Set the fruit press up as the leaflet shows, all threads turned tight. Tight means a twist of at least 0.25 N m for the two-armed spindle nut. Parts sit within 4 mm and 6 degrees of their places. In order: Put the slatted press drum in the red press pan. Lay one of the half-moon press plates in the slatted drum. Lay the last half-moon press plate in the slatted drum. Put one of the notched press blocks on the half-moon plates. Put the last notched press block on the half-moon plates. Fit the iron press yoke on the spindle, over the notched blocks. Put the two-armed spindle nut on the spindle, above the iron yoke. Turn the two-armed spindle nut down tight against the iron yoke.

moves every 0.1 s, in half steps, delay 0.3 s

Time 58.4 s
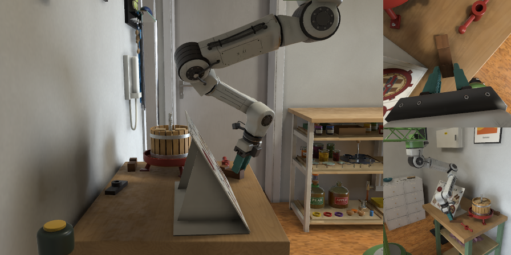C509 R543594569470592527567500574030e501494516

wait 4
R499500502
hold
hold
hold
R502484501
R502462501
R500436500
R498418499500496500500
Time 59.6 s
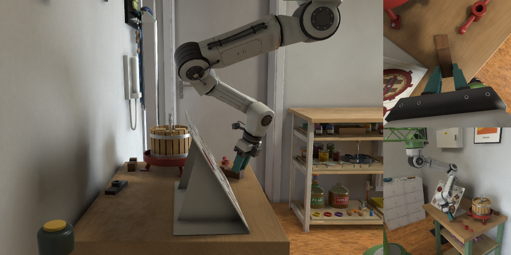C509 R543594569470592527567500574029e501494516

R485406503500484500500
R471400507500474500500
R454402512500470500500
R443408513500468500500
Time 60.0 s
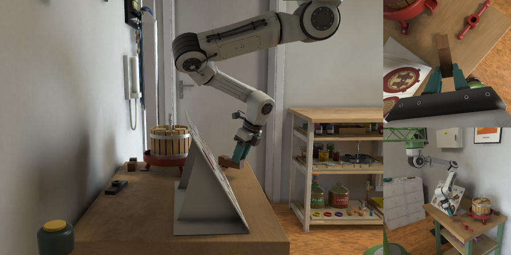C509 R543581569470592527566500575029e499486515

R436410515500466500500
R436410515500468500500
R438410516500468500500
R436412518500468503500
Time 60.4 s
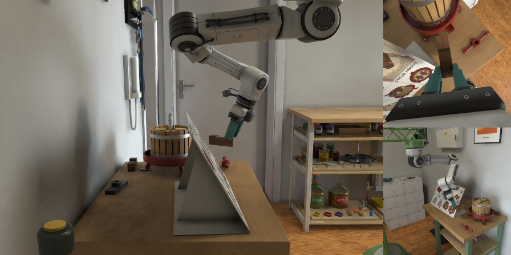C509 R532558571465592518546500589029e496467510

R432416520500470503500
R425424522500470500500
R415440529500474500500
R408458536500478500500
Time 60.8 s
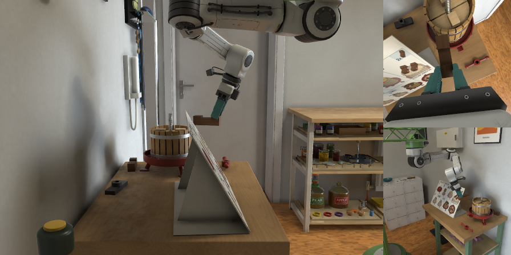C509 R518539575461592510524500597029e498454505

R406484539502484501500
R412504539502490501500e498510519
R431514531
R454512522
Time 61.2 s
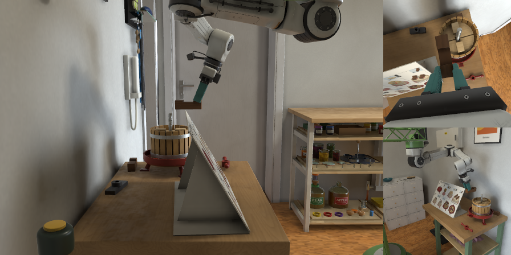C509 R500527582461592502505500600029e498450505

R478508511
hold
hold
hold
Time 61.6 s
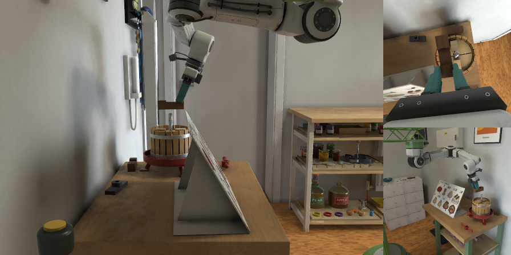C509 R487530587461592501502500600029e498452508

R500516500499500502500
R500532500
R502546501
R503554500
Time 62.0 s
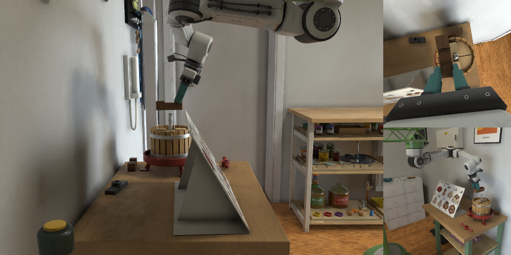C509 R486530588460592501502500600029e497453509

R501562498e497534513
R501564498e497536513
R500554500e498534509
R500540500e499522507
